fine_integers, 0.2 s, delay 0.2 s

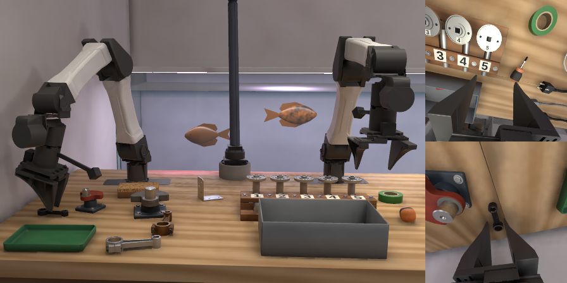R 370 -464 27, -6 -27 -96, 98 -18 -1, 31. L 399 297 128, 0 -1 -100, 4 100 -1, 75. Camera 1541 -118 387, -98 3 -17, 3 100 0
36953,-46404,2658,22696,18841,-3274,3062,39902,29733,12767,-634,-31377,153,7500

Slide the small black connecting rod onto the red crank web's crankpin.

36807,-46423,1409,22711,18804,-3266,3062,39903,29733,12769,-634,-31377,153,7500
